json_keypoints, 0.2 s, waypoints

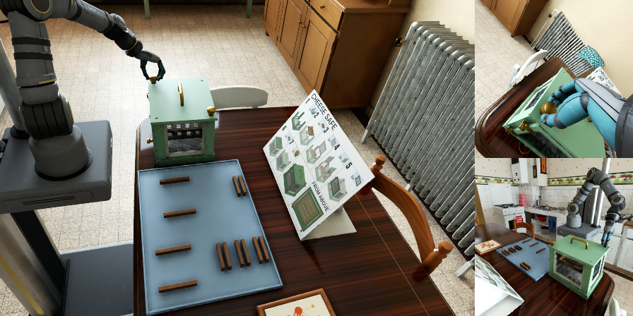R 329 355 225, 0 -1 -100, 100 -2 0, 23, tips 13 21 105, 18 57 106, 4 57 105. Base. Camera 311 -773 889, 23 69 -69, 97 -24 8
{"arm": {"points": [329.6, 356.1, 345.2, 307.9, 355.6, 225.3, 350.9, 354.7, 225.2], "thumb": [12.7, 21.3, 104.6], "index": [18.1, 56.9, 105.7], "middle": [3.7, 56.9, 105.5]}, "base": [0.0, 0.0, 0.000]}

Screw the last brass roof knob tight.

{"arm": {"points": [329.7, 355.9, 344.8, 316.2, 356.2, 224.9, 342.8, 353.6, 224.8], "thumb": [13.2, 31.9, 101.6], "index": [17.6, 50.6, 103.8], "middle": [3.7, 55.6, 104.1]}}
